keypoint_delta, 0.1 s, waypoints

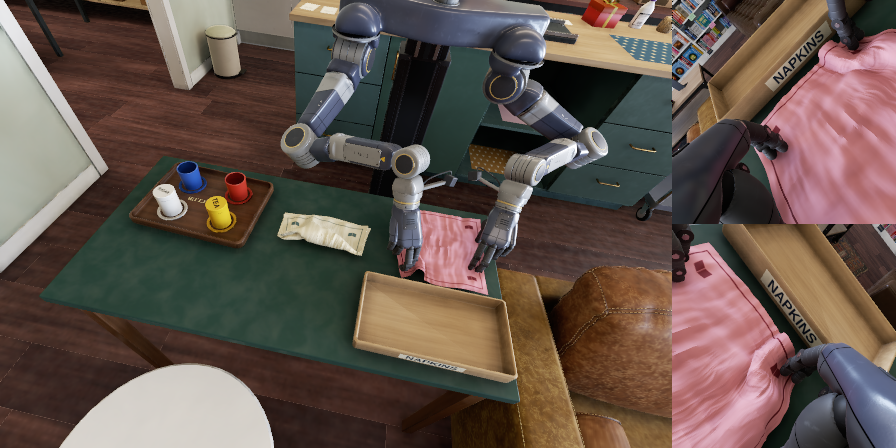R 221 645 470, -3 98 19, 14 19 -97, 86, tips 15 -4 125, 24 97 126, 5 98 126, -10 40 66, -21 39 59. L 427 656 473, 0 100 -1, 39 1 92, 86, tips 15 4 124, 24 -97 126, 6 -97 125, -10 -40 66, -21 -39 60. Base. Camera 670, 6 77 64, 100 -8 0

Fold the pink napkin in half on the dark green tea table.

R498480512510502502498498490t500501500i500500500m500500500r500501499l500500500 L500502500501499505499499496t500501500i500500500m501498500r500499499l500500500 B500500500
